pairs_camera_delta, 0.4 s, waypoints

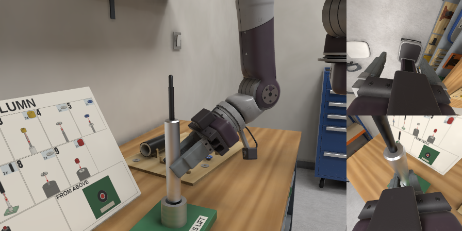R 4 94 562, -76 64 -15, -35 -21 91, 27. L 585 52 287, 2 97 22, -90 -8 43, 94. Base. Camera 356, -2 -97 -22

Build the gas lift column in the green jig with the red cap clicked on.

R: position x=+1 y=+32 z=+7 rotation rx=+0.0 ry=+0.0 rz=+0.1 grip=-10 | L: position x=+0 y=+0 z=+0 rotation rx=+0.0 ry=+0.0 rz=+0.1 | base forward=+0 left=+0 turn_left=+0.0
